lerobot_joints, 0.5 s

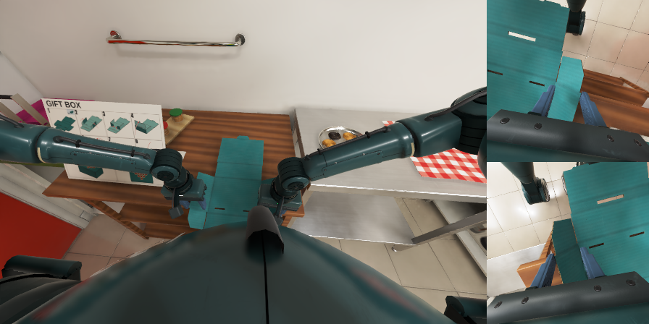R joints 93 24 -125 116 76 -52 -83, 332 -60 847, 0 12 -99, 2 99 12, 48. L joints 88 51 -121 123 71 -59 -103, 333 186 848, 0 -9 -100, 0 100 -9, 49. Torso joints 434. Base. Head 5 50. Camera 103 6 1358, 64 6 -76, 9 -100 0
{"right_j1.pos": 92.5, "right_j2.pos": 24.0, "right_j3.pos": -124.6, "right_j4.pos": 116.3, "right_j5.pos": 75.6, "right_j6.pos": -52.3, "right_j7.pos": -83.1, "right_grip.pos": 44, "left_j1.pos": 88.1, "left_j2.pos": 51.3, "left_j3.pos": -121.1, "left_j4.pos": 123.2, "left_j5.pos": 71.0, "left_j6.pos": -58.9, "left_j7.pos": -103.5, "left_grip.pos": 44, "t1.pos": 434.2, "forward.pos": 0.0, "left.pos": 0.0, "turn_left.pos": 0.0, "pan.pos": 5.0, "tilt.pos": 50.0}

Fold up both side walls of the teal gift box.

{"right_j1.pos": 89.3, "right_j2.pos": 29.0, "right_j3.pos": -119.7, "right_j4.pos": 112.4, "right_j5.pos": 79.1, "right_j6.pos": -39.1, "right_j7.pos": -94.4, "right_grip.pos": 38, "left_j1.pos": 85.5, "left_j2.pos": 53.8, "left_j3.pos": -115.8, "left_j4.pos": 117.9, "left_j5.pos": 84.0, "left_j6.pos": -45.4, "left_j7.pos": -118.6, "left_grip.pos": 38, "t1.pos": 433.4, "forward.pos": 0.1, "left.pos": 0.0, "turn_left.pos": 0.0, "pan.pos": 5.0, "tilt.pos": 50.0}
